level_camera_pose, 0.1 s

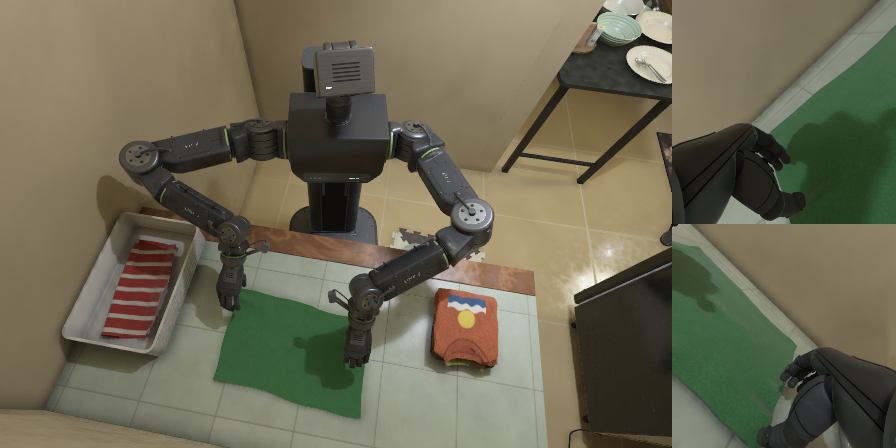R -243 1000 296, -2 99 -12, -16 -12 -98, 56, tips 13 5 104, 18 73 105, 3 74 105, -11 73 102, -23 75 92. L 59 990 156, 1 100 0, 16 0 99, 34, tips 13 -16 104, 17 -63 105, 3 -63 105, -11 -63 102, -23 -66 92. Base. Camera 1909, 2 89 46, 100 -2 0
R439750324498599488484488402056t500500500i500500500m500500500r500500500l500500500 L515748289501600500516500599034t500500500i500500500m500500500r500500500l500500500 B500500500

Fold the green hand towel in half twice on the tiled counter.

R444750321499599488488488401056i500501500 L520748289501600500512500599035 B498499485
